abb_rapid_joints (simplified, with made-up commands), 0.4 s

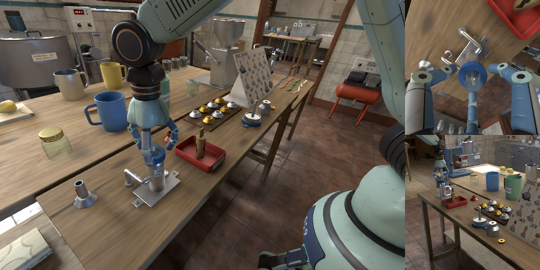R joints -3 25 94 -1 54 -167, 510 31 146, -1 0 -100, -99 16 1, 67, tips 0 -41 147, 36 21 146, -36 21 146. Torso joints 288. Base. Camera 287 354 457, 23 -79 -56, -95 -32 6
MoveAbsJ [-3.5,25.4,93.6,-0.5,54.4,-166.7], v10, fine, tool0;
g_MoveTo 66.7;
Set_thumb [0.0,-41.1,146.7];
Set_index [35.9,20.9,146.2];
Set_middle [-35.5,21.0,146.3];
Set_torso [287.5];
Set_base [0.0,0.0,0.0];

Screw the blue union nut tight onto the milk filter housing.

MoveAbsJ [-3.5,25.8,94.3,-0.5,53.1,-166.7], v30, fine, tool0;
g_MoveTo 67.5;
Set_index [36.8,20.9,146.0];
Set_middle [-35.7,21.0,146.2];
